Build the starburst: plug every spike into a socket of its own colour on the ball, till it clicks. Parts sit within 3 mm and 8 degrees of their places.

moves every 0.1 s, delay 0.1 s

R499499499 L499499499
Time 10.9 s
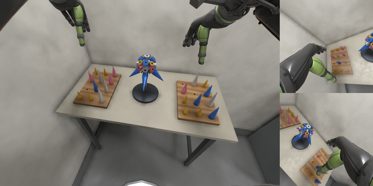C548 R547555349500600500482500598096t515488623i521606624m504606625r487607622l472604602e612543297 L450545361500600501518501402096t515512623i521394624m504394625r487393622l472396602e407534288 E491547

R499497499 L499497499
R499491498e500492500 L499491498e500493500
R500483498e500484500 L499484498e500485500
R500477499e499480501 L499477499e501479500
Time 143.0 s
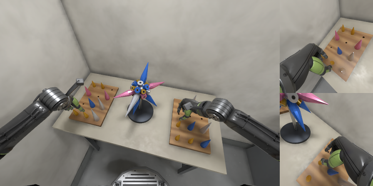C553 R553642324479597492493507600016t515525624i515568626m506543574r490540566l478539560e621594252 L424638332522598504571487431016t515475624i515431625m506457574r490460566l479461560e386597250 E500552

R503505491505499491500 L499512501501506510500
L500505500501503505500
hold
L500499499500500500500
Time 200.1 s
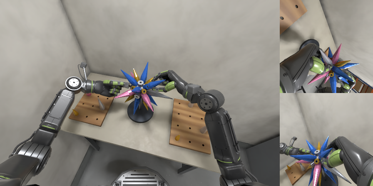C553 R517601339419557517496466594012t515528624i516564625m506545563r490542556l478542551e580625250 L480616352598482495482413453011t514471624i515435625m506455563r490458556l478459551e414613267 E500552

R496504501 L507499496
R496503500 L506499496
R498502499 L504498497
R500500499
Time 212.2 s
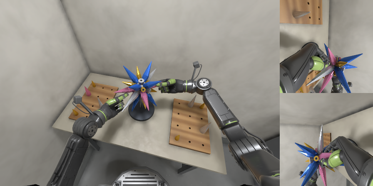C553 R520616353405484473469563571012t515526625i517561625m506545562r490542556l478541551e590611274 L484617337581486557527423442000t514457624i517449625m506456572r490460564l479461558e431628225 E500552

Rt512536484i502477490 L499499499t505473486i506527485m500500497r500500497l501499497
Rt505531486 Lt505481491i504519491m500500497
Rt490512495i504478489 Lt504491495i503510496m500500497r500500497l500500498
R498498497t490502501i503486493 Lt503500499i501501500m500500497r500499497l500500498
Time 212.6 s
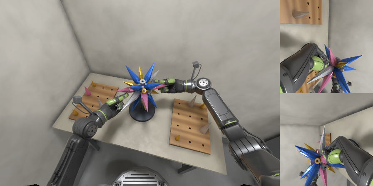C553 R520616353405484473469564571000t529556613i518548620m506545562r490542556l478541551e590611273 L484617337581486557527423442000t512456623i517449625m506456569r490460561l479460554e431627224 E500552

L500499498t502500499i501500500m500500497l500500498
Rt487483510i497515505m500498512r500498510l501498508 Lm500499498l500499499
R502499498t487482510i497515505 L497499498m500499500r500499500l500499500
R505500500t487482509 L493499496m500500501r500499501l500499501
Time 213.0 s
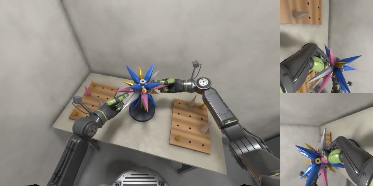C553 R520615353405484473469564571000t525549620i516556623m506543571r490540563l479539557e590611274 L483617336581486557527423442000t514459623i518447626m506456565r490459558l479460553e431627224 E500552

R507500502t490489505 L491499495m500500502r500500502l500500502
R508501501t494498502 L490499495
R510500501t495502500 L490499494
R511500502t495495500i499502500 L488500493m500500501
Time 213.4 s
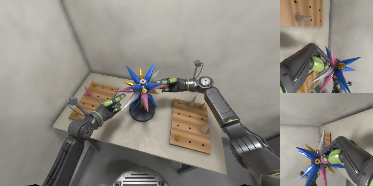C553 R523615355405484473469564570000t519540625i515562625m506543574r490540566l479539559e591610275 L480616335581486557527423442000t514459623i518447626m506456567r490459560l478460554e428627222 E500552

R514500505t495477499i499511500 L483500492t501503500i500497500m500501502r500500501l501500501
R517499507t496473498i500510500 L479499490t500514501i499487501m500501504r500501503l500500502
R521498509t497476497 L474498490501501500500t501521501i499480501m500500506r500501505l500500503
R525498509t500492499 L472499491502502501500t500518501i498482500m500500505r500501505
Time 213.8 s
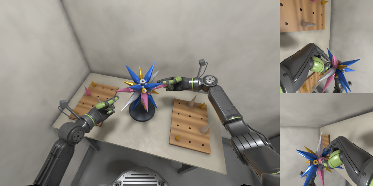C553 R530616358405484473469564570022t514520623i515571625m506543574r490541566l479539559e591608277 L472616331581486557527423442003t514466623i518440626m506457570r490459562l479460556e421624218 E500552

R524499505502503501500t501503501 L481500499505505501500m500500502r500500502
R519500499504506501500t501507502 L492500507508507502500t500503500i498497499m500500501r500500501l500500501
R512501492505508502500t501506501 L497499512509508502500e465482525
R507501488506509503500 L500499513508509502500
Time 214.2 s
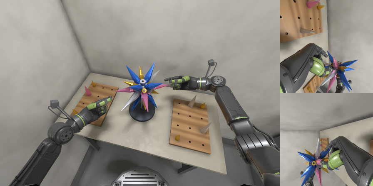C553 R539616359404484478472561575024t514519624i515572625m506543574r490541566l479539559e594607276 L465616332586483548524429433023t514480624i516426626m506457574r490460566l478460558e406616219 E500552

R504500488505509502500 L501500513508508502500l501501502
R503500489505508502500 L501500512508508502500
R503500490504507502500 L500500510506507502500t501499500l500501501e478477529
R502500492503505502500 L498499509505505502500e490488519
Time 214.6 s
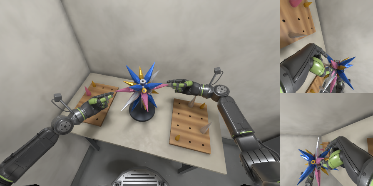C553 R541616355402482490481553583022t515521624i515572625m506543574r490541566l479539559e597613263 L465617338592482534517439422023t514480624i515427626m506457574r490460566l479461560e390604236 E500552

R502499494503503501500 L500499506504503501500e500499509
R501500495502502501500 L500499503503502501500e506507501
hold
hold
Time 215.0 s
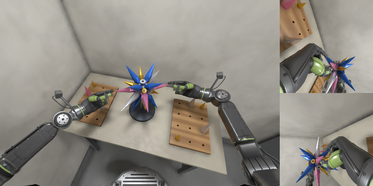C553 R541616353402481493484550585022t515521624i515572625m506543574r490541566l479539559e597614260 L465617340593482530515443419022t515479624i515427625m506457574r490460566l478461560e390605238 E500552

hold
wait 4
R499499500
hold
R500499499
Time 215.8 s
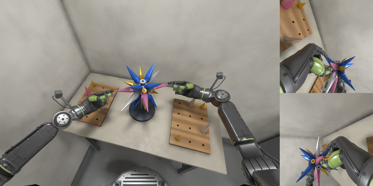C553 R541616353402480493483550585022t515521624i515572625m506543574r490541566l479539559e597615260 L465617340594482530515443419022t515479624i515427625m506457574r490460566l478461560e390605237 E500552

hold
L501499499
R495499498498501499500 L507499501498500500500
R488498496496501499500 L514498503497501499500e501499513
R478498494496501499500 L524498505497501499500e516514509
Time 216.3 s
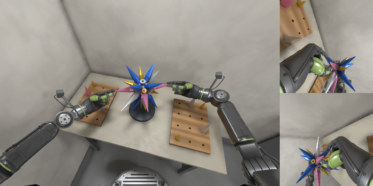C553 R539616353402481494485553583022t515521624i515572625m506543574r490541566l479539559e597615259 L468616341594482530514441421022t515479624i515427625m506457574r490460566l478461560e390604241 E500552

R470499493496500499500 L532499505497500500500e529526506
R469499493498500499500 L532498505
R473498494t500503500i500497500 L528499504t500497500i500504500
R479499495 L521499503t500496500
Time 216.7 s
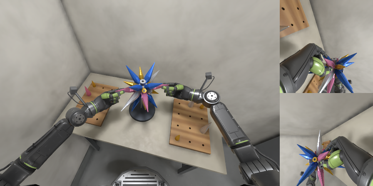C553 R526616350402482495486556581021t515521624i515571625m506543574r490541566l479539559e595616258 L482616343594482530514439422022t515479624i515427626m506457574r490460566l478461560e403615243 E500552

R486499497t500503500i500496500 L514499501i500504500
R493499498t500503500i499496500 L507499500t500497500i500505500
Rt500503500 Lt500497500
Rt500503500i500496500 Lt500502500i500505500
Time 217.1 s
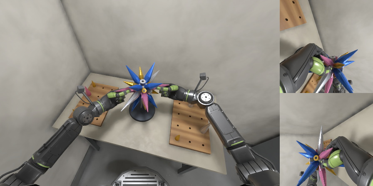C553 R522616349402482495486556582015t515525624i515567625m506543574r490541566l479539559e593617258 L486616344594482530514439422015t515475624i515433626m506457574r490460566l478461560e407618244 E500552

R500499499t500504500i500496500 Li500505500
Rt500499500i501500500 Li500505500
Rt501510498i502490497m500500499r500500499l500500499 Lt500499500i500501499
Rt502521494i503480493m500500497r500500497l500500497 Lt501489498i502511496m500500499r500500499l501500499
Rt503531488i504472488 Lt502477494i504522491m500500497r500500497l501500497
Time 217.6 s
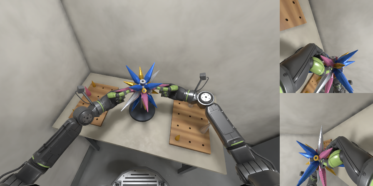C553 R522617349402482495486556581012t515526624i516565625m506543574r490541565l479539559e593617258 L485617344594482531514439422015t515477624i515436625m506456574r490460566l478461560e407618243 E500552

R499499500500499500500m500500497r500500497 L501499498500499500500t503470490i505529487
R498499502500496500500i504472488m500500497r500500497l501501498 L500499494500496500500m500500497r500500497l501500497
R496498504500492500500m500500497l501501498 L499498490500492500500i504529487m500500497r500500497l501500497
R493498506500488500500t502530489m500500497r500500497l501501498 L499499486500488500500m500500497
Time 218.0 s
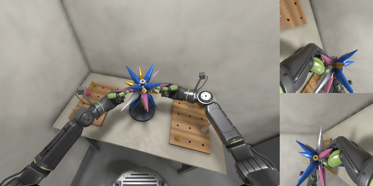C553 R521617350402482489481557580011t515527624i515562624m506543569r490540561l479540555e592616261 L485616343592483536519439423011t516472624i516436625m506456570r491460562l479461556e413621238 E500552

R491499505500486500500t504531488i505475489m500500497r500501497l500501498 L498499483500486500500m500500497r500500497l500500498
R491498504501487500500 L498499483499488500500t502475491m500500497r499500497l500500498
R492498502501490500500t505532488i505475490m500500497r500501497l500500498 L499499486499490500500
R496498500500495500500 Li505531486m500500497r500499498l500499498
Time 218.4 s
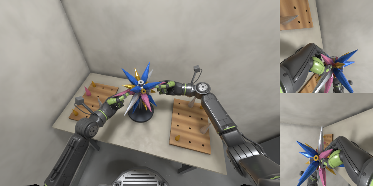C553 R519617351406482471466556576011t515528624i515563625m506543566r490541558l478541553e588613271 L484616338583483552533438428010t516472624i516436625m506456567r490460559l479461553e430627223 E500552

Ri505473489m500501498r500501498l500501498
Lm500500497r500499499
L501500497
R500499499t503520494i503481494 Lt501483495i503521493m500499499
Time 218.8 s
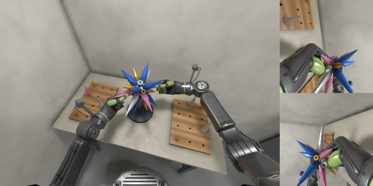C553 R518617351406482471466556575011t515528624i516564625m506544564r490542556l478542551e588613272 L484616338583483554534439429010t516472624i515436625m506456563r490460557l479460552e432627222 E500552

R501499500t500505499i500495499 L500500496t500496499i501505499m500500501
R504499501t500498500i499501500l500499500 L497500495t500502500i500499500
R509498503t500497500i499504500 L494500494t500504500i500497500
R516499506t500496500i500504500 L489499493t500505500i500496499
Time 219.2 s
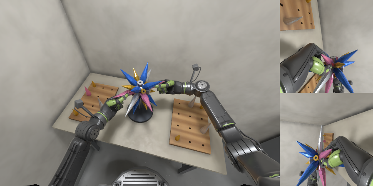C553 R519617352406482470465556575013t515526624i515565625m506544564r490542556l478542551e588613273 L483617337583483553533438429012t516473624i515434626m506456564r490460557l479460552e431627222 E500552

R527499510i500503500 L482499492
R536499512501499499500m500499505r500499504l501498502 L473499491m500500502r500500502l500500501e468489492
R542498507506496497500i500501500m500499507l501498505 L464496492500501503500i500499500m500500506r500502503l500502502e457483495
R542497498511492495500m500499507r500499507l501499504 L460492498498502508500t500500501m500500506r500500505l500501505e452479503
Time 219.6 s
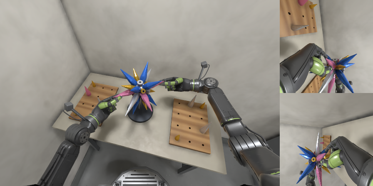C553 R533616357406483469465555576018t515523624i515569625m506543566r490541558l478540552e590609276 L474616334583484553534438429018t515477624i515430625m506456565r490460558l479460552e422624219 E500552

R531496484516489493500m500500502r500499505 L463487512496503514500m500500506r500500504l500501504
R520495474519487491500t500502500i500498500m500501504r500499505l501500505 L469482524495504518500m500500505r500499506l500500505
R516496469520486490500t501510498i501490498m500501502r500500502l500500503 L472480529495505520500t500491498i501509498m500500502r500499503l500500502
R515495469520485491500t500503500i500497500m500500503r500500502l500500503 L474481529495505521500t500496499i500502500m500500502r500500503l500500502
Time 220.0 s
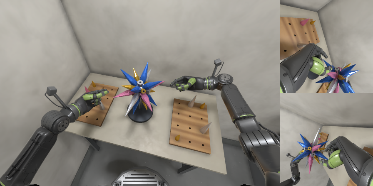C553 R547616347414508449455538581015t515525624i516567625m506544573r490540565l479539558e599604276 L457610342587510548545444431016t515475624i515432625m506457573r491460565l478461558e399613233 E500552

R515495469520485491500t499499500i499502500m500500502l500500501e519493488 L475482529494505521500t501486496i502512497m500500499r500500499l501499499
R514496469520486491500t499496501e520493485 L475483528494505521500t499504501i499496501m500500501r500500501l501500501
R513497469520486491500 L475486528494504521500
R511499470520486491500 L477489528495504521500t499508502
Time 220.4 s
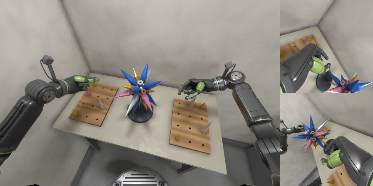C553 R554616333430536439442520579016t515525624i515568625m506544574r490540566l479539559e607601270 L445605354582542540557453432012t515472624i515434625m507457574r491460566l479461559e389600252 E500552

R509502471520486491500 L478494528495505521500
R506505472520485491500 L480500527494505521500
R501508475520486491500 L482508526494505520500
R497512477520486491500 L484517526495504520500
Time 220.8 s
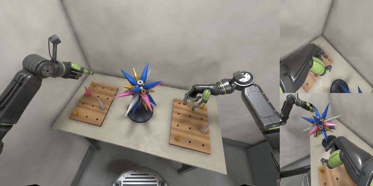C553 R557619322450564441427506568016t515525624i515569625m506544575r490540566l479539559e613600262 L435606366567569528564466432016t515475624i515431625m507457574r491460566l479461559e390592268 E500552

R493517478520486490500 L486527525495504521500
R490521480520486491500 L488534525495504521500
R489522480520486491500 L489537524495504521500
R489522480521486491500 L490538524495505521500
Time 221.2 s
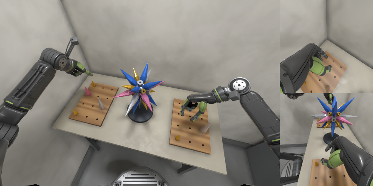C553 R555628314470583454415499553016t515525624i515569625m506544575r490540566l479539559e615600257 L428619376547586519568478430016t515475624i515431625m507457574r491460566l479461559e396591277 E500552

R489522479521486491500 L490538524495505521500
R490522479519486491500 L490537523496504520500
R491521481518488491500 L491533520496503518500
R492519484516489492500 L493528517497503515500
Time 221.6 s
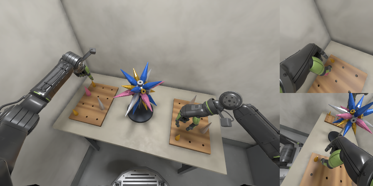C553 R551640305492598481405498531016t515525624i515569625m506544575r490540566l479539559e617602247 L421638387516598507567494426016t515475624i515431625m507457574r491460566l479461559e410590290 E500552

R494513488512492495500 L496520512499503510500
R496507492507495497500 L498513507499502507500
R498503495
R499500498501500500500
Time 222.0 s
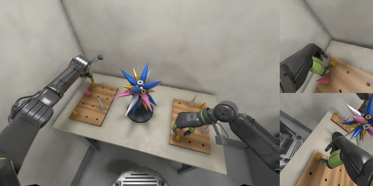C553 R549644302499600493403500522016t515525624i515569625m506544575r490540566l479539559e617602243 L419644390505600503565499424016t515475624i515431625m507457574r491460566l479461559e416589294 E500552

L500500499
R500499499500500500500
hold
hold
R500507500 L500506499
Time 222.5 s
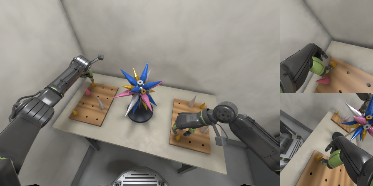C553 R549644302498600493403500522016t515525624i515569625m506544575r490540566l479539559e617602243 L419644391505600504565500424016t515475624i515431625m507457574r491460566l479461559e416589294 E500552

R500515500 L500515498
R499522499 L499521498
R499525498t500506500i500496500 L499523499t500495500i500504500
R500521498 L500520499
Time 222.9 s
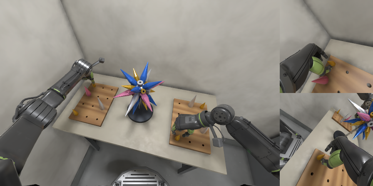C553 R549652302498600493403500522016t515525624i515568625m506544575r490540566l479539559e615604242 L419651390505600504565499424016t515475624i515431625m507457574r491460566l479461559e420591295 E500552

R500514499i500496500 L500513498t500495500i500504500
R500506499t500504500i500496500 L500506498t500496500i500504500
Rt500504500i500496500 L500501499t500496500i500504500
Rt500499500i500496500 Li500505500
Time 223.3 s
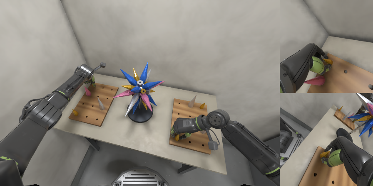C553 R549657302498600493403500522008t515531624i515564625m506544574r490540566l479539559e614605241 L419657390505600504565499424008t515470624i515436625m507457574r491460566l479461559e421592295 E500552

Rt500501500i500499500 Lt501500500i500501500
Rt501506498i501495498m500500499r500500499 Lt501495498i501505498m500500499r500500499l500499499
Rt501512497i501491497m500500497r500500497l500500497 Lt501490497i502510497m500500497r500500497l500500498
Rt501514496i502489496l501500497 L499497499t501487496i502512496l501500497
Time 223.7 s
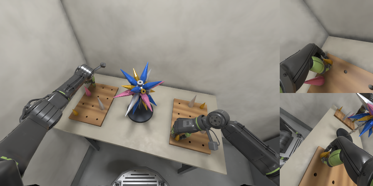C553 R549657302498600493403500522006t515532624i515562625m506544574r490540566l479539559e614605241 L419657390505600504565499424006t515468624i515438625m507457574r491460566l479461559e422592295 E500552

R500494499m500500497r500500497 L499489499m500500497r500500497l501500497
R499488500i502489496m500500497r500500497l501501498 L500479498501500499500m500500497r499500497e487494498
R499481500m500500497l501501498 L505469488501499494500m500500497l500500498
R499476502499501501500i501489497m500500497r500500497l500500498 L509464476500497487500m500500497r500500497l500500498
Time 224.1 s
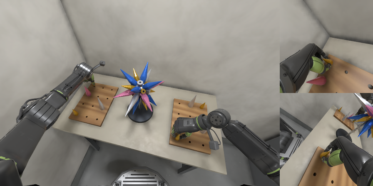C553 R549655302498600493403500523005t515533624i516561625m507544571r490540562l479539556e614605241 L419653390506600504565500424005t515467624i516439625m507456570r490460562l480461556e418591294 E500552

R496472508496504503500m500500497r500500497l500500498 L514469462500496480500
R493469516494507505500 L518476453500495474500m500500497r500499497l500499498
R491471522491510507500t502512496m500500497r500501497l500501498 L520480449500495472500
R489475525490512509500 L521480449500495472500m500500497r500499498l500499498e467507458
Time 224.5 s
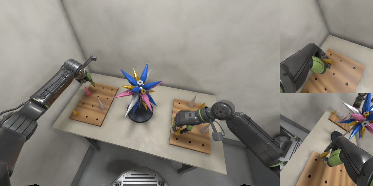C553 R547642308492599486405497530005t515533624i515561625m507544567r490540559l479540553e614604249 L428638373537593508567479429005t515467624i516439625m507456566r490459559l479460553e399595276 E500552

R489476526490512509500m500500497l500501498 L522480448499495471500e470504456
R489476526489512509500 L522481448499495471500m500499498r500499498l500499499e474503454
R489476526489512509500m500501498r499501499l500501499 L522481449500495472500
R490477526490512509500 L523483451500495471500
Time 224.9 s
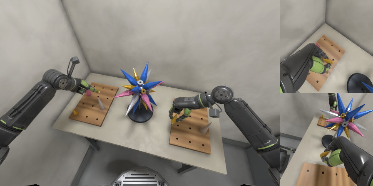C553 R541631319475593473413491549005t515533624i515562625m507544564r490541557l478541551e608606259 L440629351571570513558454433005t515467624i516439625m507456564r490458557l478459552e388597256 E500552

R490477525490512509500 L523487459500495471500r499499499l500499499
R490477525490512509500r500502499 L524492467500495471500
R490477526490512509500 L524499479501495472500
R490478525490512509500 L525506489501494472500
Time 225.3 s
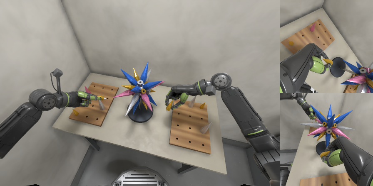C553 R536622329460585466423489563005t515533624i515562625m507545563r490542556l478542551e604606266 L450624337590539519541435436005t515467624i516439625m507455563r490458556l478458551e385598242 E500552

R490478525490512509500 L525510495500494472500
R489477525490513509500 L525512498500495472500
R489477524490513509500 L526512500501495472500
R490478523490512509500 L527512500501495473500
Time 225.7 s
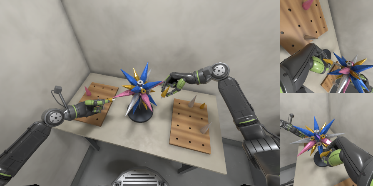C553 R531612340442572462438491578005t515533624i515562625m507545563r490543556l478542551e598606274 L462626334596498527516424437005t515467624i516439625m507455563r490457556l478458551e394608233 E500552

R491479523491511508500 L528512500501495473500
R491481520491510507500 L527512500500495473500
R491486515493509506500 L526509500500495475500
R491490511495507505500 L524507500501495479500
